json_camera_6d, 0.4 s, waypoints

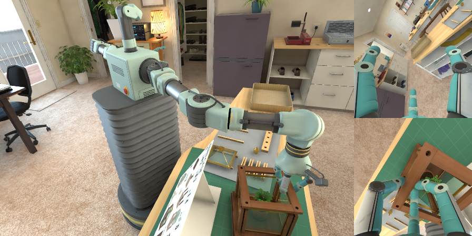R 352 223 638, 8 86 50, -98 -3 22, 16, tips 0 -26 147, 9 7 143, -6 7 143. L -109 -456 1527, 96 20 -21, -29 78 -55, 142, tips 0 82 147, 71 -41 147, -71 -41 147. Base. Camera 740, -7 -85 -52
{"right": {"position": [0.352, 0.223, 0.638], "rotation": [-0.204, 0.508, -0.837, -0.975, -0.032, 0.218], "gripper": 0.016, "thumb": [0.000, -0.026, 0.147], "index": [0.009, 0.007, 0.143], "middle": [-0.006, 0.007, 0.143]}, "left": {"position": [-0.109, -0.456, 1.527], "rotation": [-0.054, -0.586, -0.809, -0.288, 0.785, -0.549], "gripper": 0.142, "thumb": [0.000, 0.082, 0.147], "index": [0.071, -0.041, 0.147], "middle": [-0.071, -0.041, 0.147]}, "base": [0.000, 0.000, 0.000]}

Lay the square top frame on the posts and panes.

{"right": {"position": [0.352, 0.233, 0.646], "rotation": [-0.230, 0.488, -0.842, -0.968, -0.026, 0.249], "gripper": 0.000, "thumb": [0.000, -0.001, 0.134], "index": [0.010, -0.008, 0.139], "middle": [-0.005, -0.011, 0.136]}, "left": {"position": [-0.109, -0.456, 1.528], "rotation": [-0.055, -0.585, -0.809, -0.287, 0.785, -0.549], "gripper": 0.142, "thumb": [0.000, 0.082, 0.147], "index": [0.071, -0.041, 0.147], "middle": [-0.071, -0.041, 0.147]}, "base": [-0.001, 0.000, 0.000]}
